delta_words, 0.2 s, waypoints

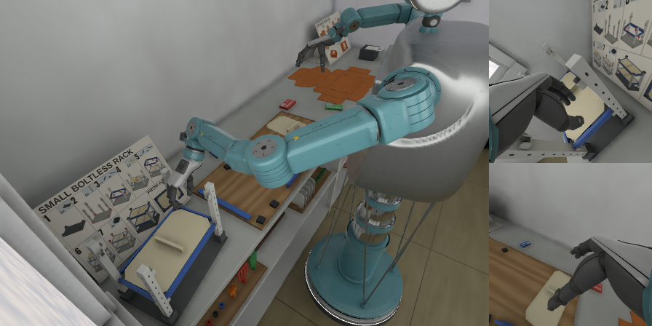R 252 481 1169, -25 92 -31, -79 -2 61, 96, tips 15 -12 123, 21 106 124, 4 106 125. L -230 637 587, -3 100 -4, 56 5 83, 36, tips 15 -21 124, 22 -72 126, 5 -72 125. Base. Camera 835, -4 65 76, 100 6 0

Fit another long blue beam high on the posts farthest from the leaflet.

R right 0 tipaway 0t500500500 L right 25 down 18 away 45 ccw 1 open 1t500500500i500499499m500500500 B500500500
